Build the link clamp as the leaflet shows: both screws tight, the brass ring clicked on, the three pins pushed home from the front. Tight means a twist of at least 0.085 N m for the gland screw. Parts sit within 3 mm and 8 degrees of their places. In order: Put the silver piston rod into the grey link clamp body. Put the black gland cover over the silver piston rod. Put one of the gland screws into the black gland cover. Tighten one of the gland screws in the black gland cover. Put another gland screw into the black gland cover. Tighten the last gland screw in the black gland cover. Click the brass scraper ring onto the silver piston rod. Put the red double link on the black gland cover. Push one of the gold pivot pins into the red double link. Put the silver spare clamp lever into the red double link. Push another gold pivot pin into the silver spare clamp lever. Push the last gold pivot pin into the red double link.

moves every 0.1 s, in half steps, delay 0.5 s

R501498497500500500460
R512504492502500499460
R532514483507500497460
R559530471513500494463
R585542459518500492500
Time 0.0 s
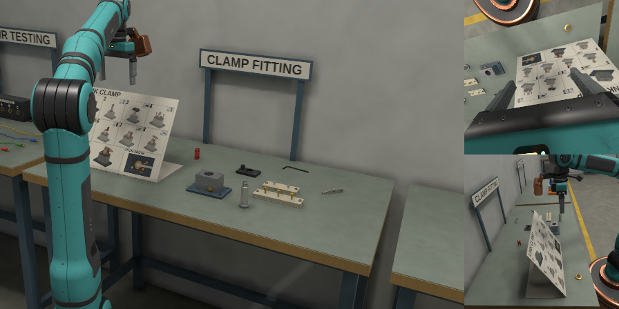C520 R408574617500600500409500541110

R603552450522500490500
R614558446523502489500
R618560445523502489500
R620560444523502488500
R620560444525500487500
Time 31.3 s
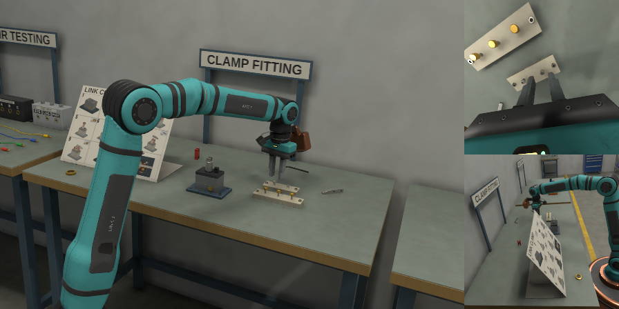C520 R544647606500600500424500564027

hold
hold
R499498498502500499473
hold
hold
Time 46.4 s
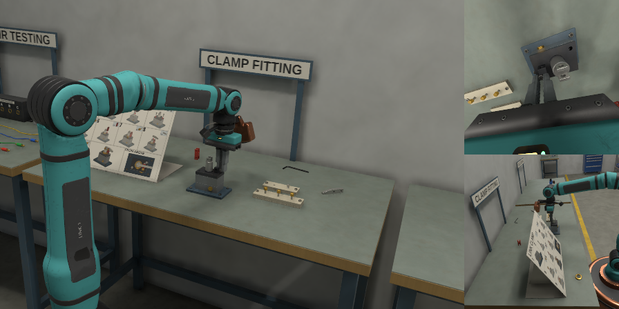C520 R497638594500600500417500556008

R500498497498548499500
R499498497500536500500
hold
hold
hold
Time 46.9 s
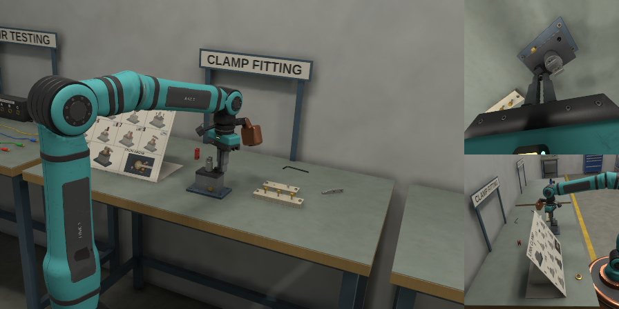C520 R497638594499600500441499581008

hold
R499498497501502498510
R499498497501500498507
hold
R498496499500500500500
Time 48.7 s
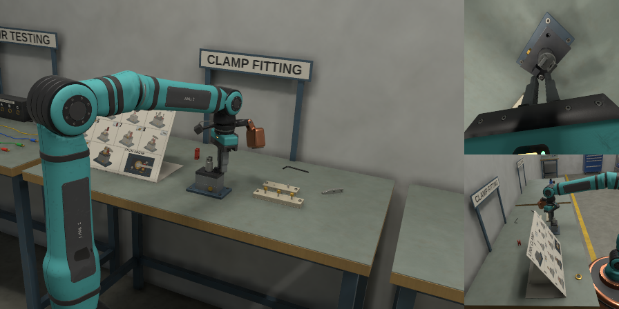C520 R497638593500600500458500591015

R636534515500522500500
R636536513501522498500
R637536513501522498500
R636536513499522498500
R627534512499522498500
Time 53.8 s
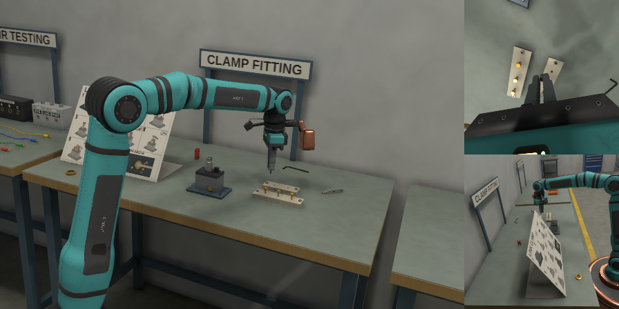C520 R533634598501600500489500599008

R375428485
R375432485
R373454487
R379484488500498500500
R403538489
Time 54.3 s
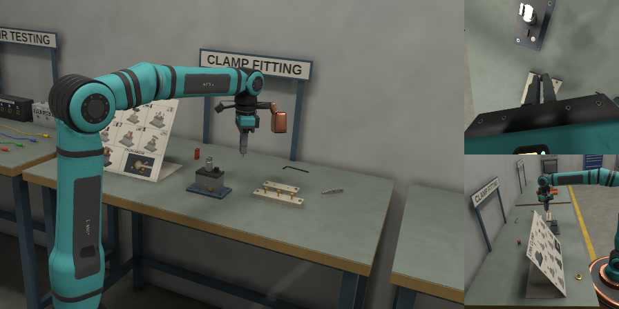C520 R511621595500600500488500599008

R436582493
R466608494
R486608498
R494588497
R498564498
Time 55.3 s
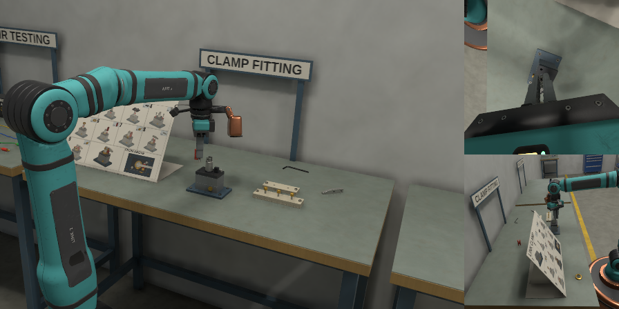C520 R478630592500600500487500599008

hold
hold
hold
R500498498
hold
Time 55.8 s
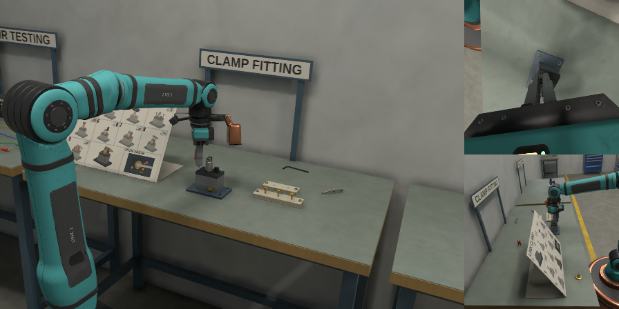C520 R478634592500600500487500599008

hold
R500500498500502500500
R500502498
R500504498
R500506498
R500508498
R500508498
R498506500
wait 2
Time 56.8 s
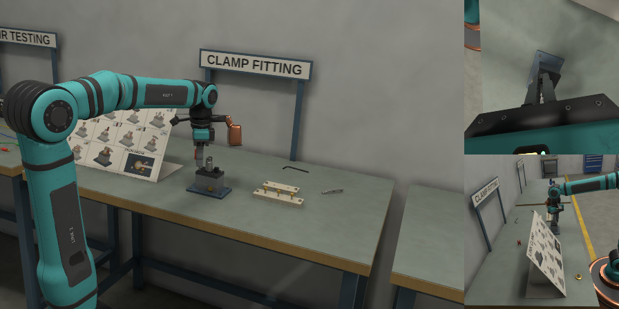C520 R478634592500600500488500599008

hold
R500502498
R500508498
R498512498
R498512498
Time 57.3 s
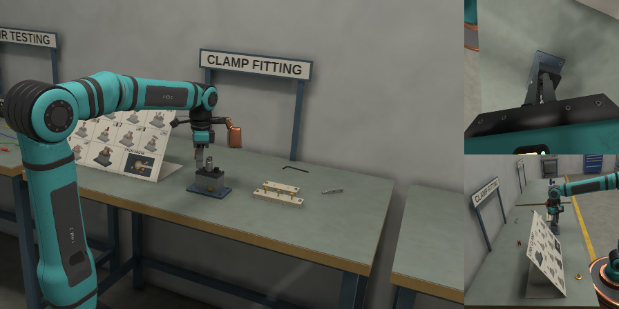C520 R478636592500600500488500599008

hold
hold
hold
R500502498
R500500498500500500510
R500498498500500500507
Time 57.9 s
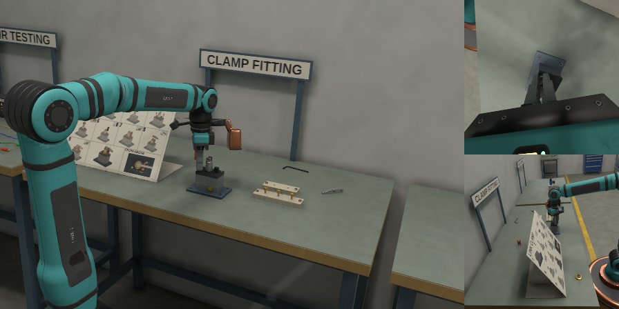C520 R478637592500600500488500599008

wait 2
R496496498
R489498495
R485498492
R499498488
R521498490
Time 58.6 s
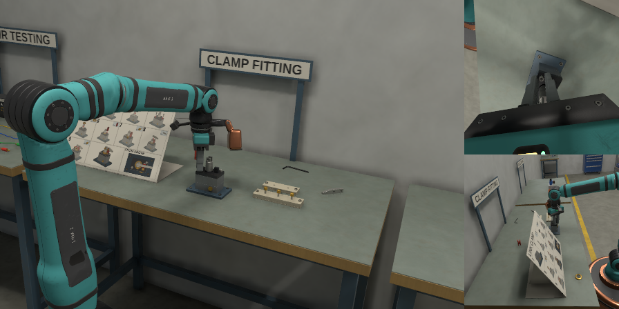C520 R479638592500600500488500599015

R528500501
R521500513
R490500517
R462498516
R458498499
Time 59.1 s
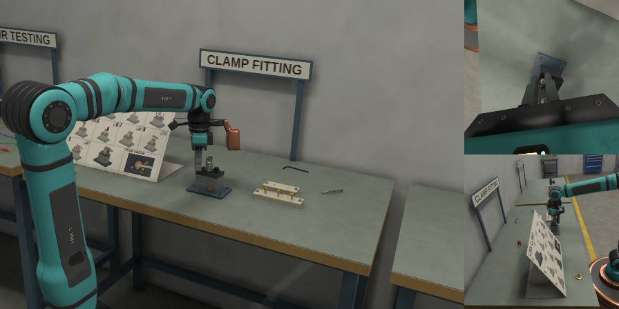C520 R477637591500600500488500599015

R474498483
R511498477
R541498479
R543498497
R525500513
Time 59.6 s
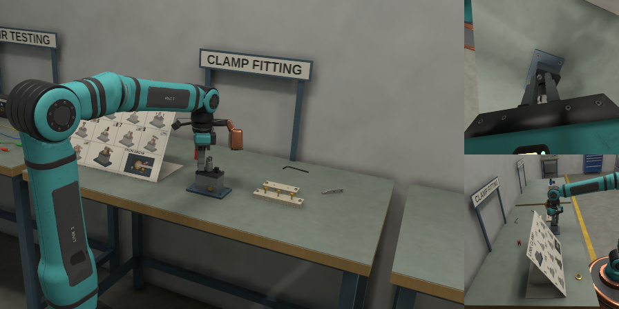C520 R478638593501600499488501599016

R486498518
R458498517
R456498501
R476498483
R513498477
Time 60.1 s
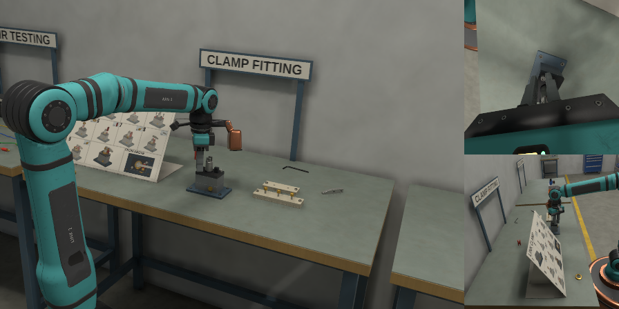C520 R480638592500600501488499599015

R541498479
R541500497
R523500513
R486498518
R458498517
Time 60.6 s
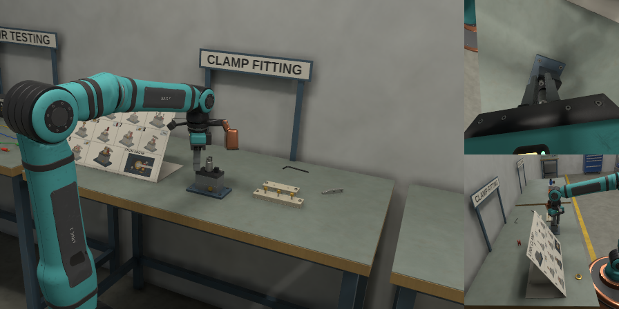C520 R476638592501600500488501599015

R458498499
R476498483
R513498477
R541498479
R541498497
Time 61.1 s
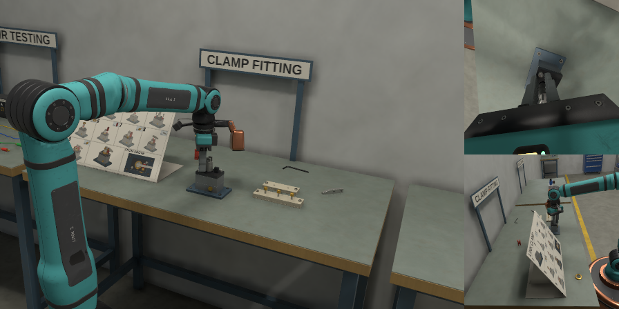C520 R480638592500600500488500599015

R523500513
R486498518
R458498517
R456498501
R476498483
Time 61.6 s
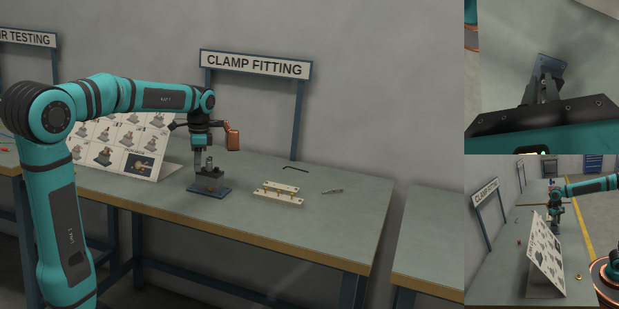C520 R479638591500600500488500599017

R513498477
R541498479
R541498497
R523500513
R486500518
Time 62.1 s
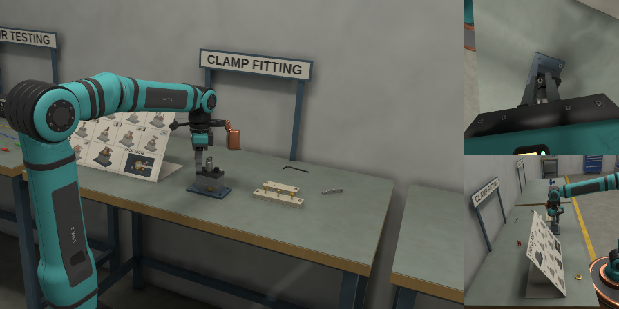C520 R476638592501600499488501599015

R458498517
R456498501
R476498483
R513498477
R541498479
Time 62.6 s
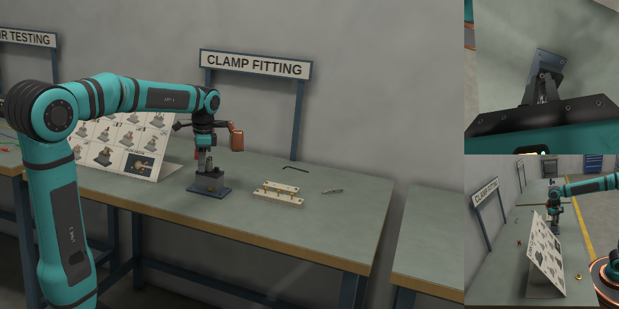C520 R481638592500600500488500599015

R541498497
R523498513
R488498519
R460498517
R456498501
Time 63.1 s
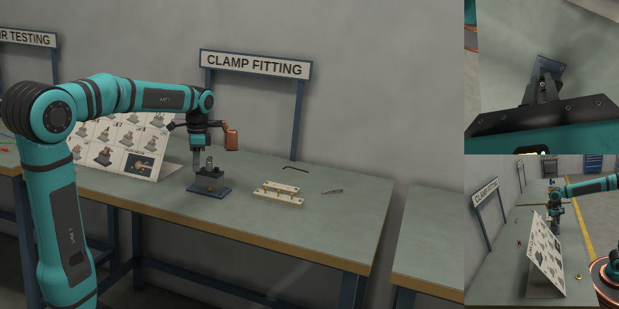C520 R477639591501600500488500599016

R474498483
R509498477
R539498478
R541498497
R525498513
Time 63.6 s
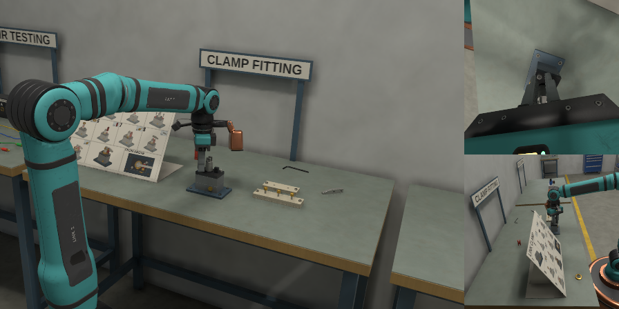C520 R478639593501600500488501599016

R488498519
R462498518
R469498504
R493496491
R507498491502494502500
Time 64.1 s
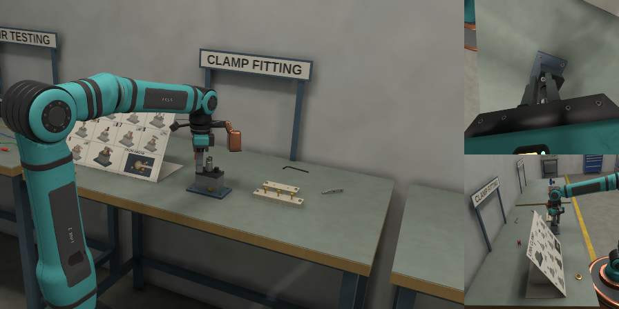C520 R480639591500600500488500599015

R509498493502486502500
R505498495500480500500
R501498496500476500500
R500498498500478500500
R500498498500482500500
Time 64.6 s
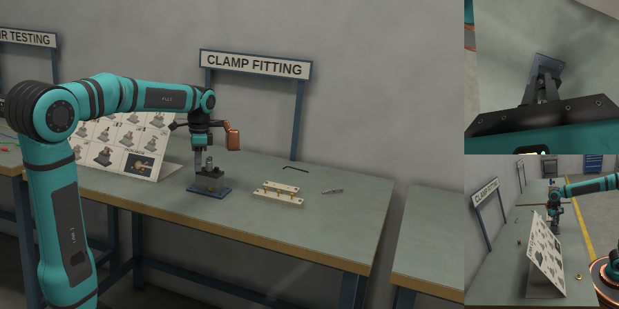C520 R477639593501600500488501599015

hold
hold
hold
hold
R498498499500500500485
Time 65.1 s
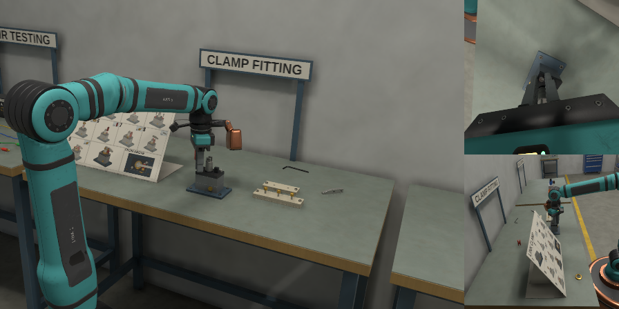C520 R478639592500600500475500597015

hold
R499498498
hold
R499498498500504500500
R499498498500524500500
R499498498500550500500
